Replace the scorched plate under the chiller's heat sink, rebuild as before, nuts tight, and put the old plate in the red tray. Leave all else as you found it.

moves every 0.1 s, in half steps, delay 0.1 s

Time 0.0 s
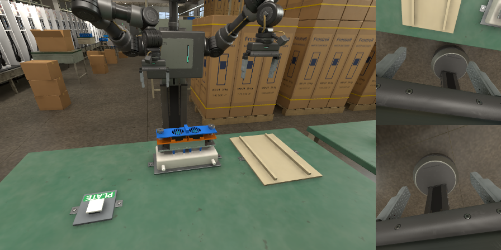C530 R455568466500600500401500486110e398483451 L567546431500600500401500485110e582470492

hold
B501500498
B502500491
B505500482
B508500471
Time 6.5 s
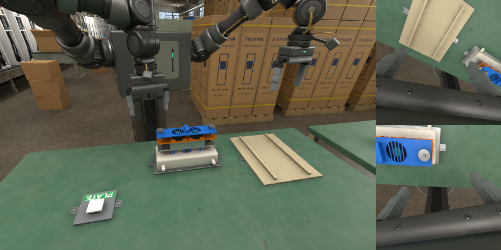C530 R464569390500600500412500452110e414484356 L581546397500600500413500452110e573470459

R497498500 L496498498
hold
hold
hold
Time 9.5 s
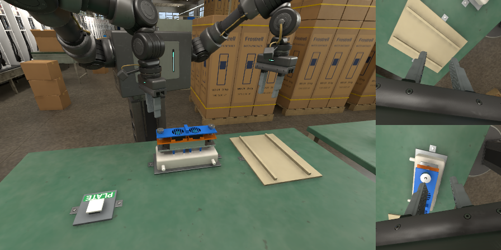C530 R467570388500600500447500585042e418482356 L565553397500600500449500586042e572469459

R506504496500618500500e505488509 L453520498500624500500e495506485
R506504496500618500500e503478514 L454520496500624500500
R506502496499618502500 L456520496499622502500
R505502498500618500500 L455520498502622501500
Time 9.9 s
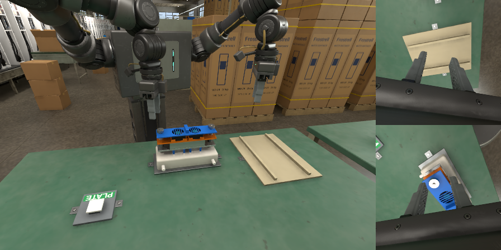C530 R468571387500600500523500597042e419480357 L556557396500600500531500595042e571470456

R504504495500618500500e504502500 L454518496500624500500
R504504495500616500500 L454518496500622500500e487504479
R504504495500618500500 L454518496499622502500
R506504496500618500500 L455520498500622500500
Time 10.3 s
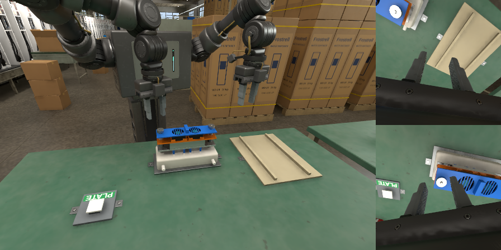C530 R469571386500600501586500551042e419480357 L547561396500600500591500541042e567469452

R506504496500618500500 L458520497500622500500
R506504496500618500500e506504500 L454520496500624500500
R504504495500618500500 L454520496499624502500
R506502496500618500500 L453520498500624500500e464488478
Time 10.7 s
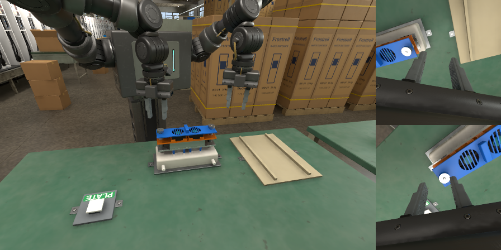C530 R471572386500600501597500474042e420482356 L539565395500600500592500461042e563469448

R506502496500618500500 L455520498500624500500e471498477
R506504496499618502500 L456518497500624500500e478506475
R504506495499618502500 L456520496502624501500
R506504496500618500500 L456520496500624500500
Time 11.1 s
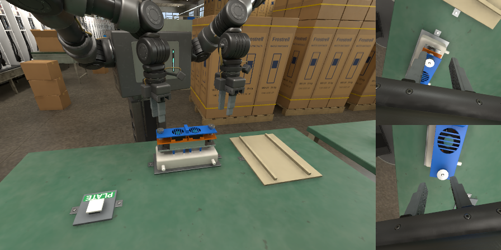C530 R472573385500600500549500413042e421483356 L530569394500600500532500405042e558469443

R506504496500614500500 L456520497500620500500
R503502497500602500500e503504499 L462516497499602502500
R503502497500582500500 L471510496499578502500
R503500499500548500500 L485506500500544500500
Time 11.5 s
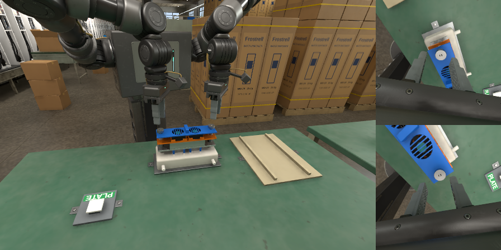C530 R473574384500600500475500403042e422485355 L521573394500600500454500411042e551469439

R502500501500520500500
hold
hold
hold
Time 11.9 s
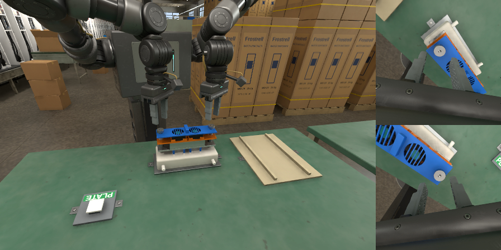C530 R473574384500600500454500411042e422486355 L519574394500600500438500422042e550469438

R501512498500500500496 L501510498500518500496
R499526497500502500500 L501524498500538500500e492506488
R500540496 L502538496500554500500e490512483
R498544495500504500500 L500544496500558500500
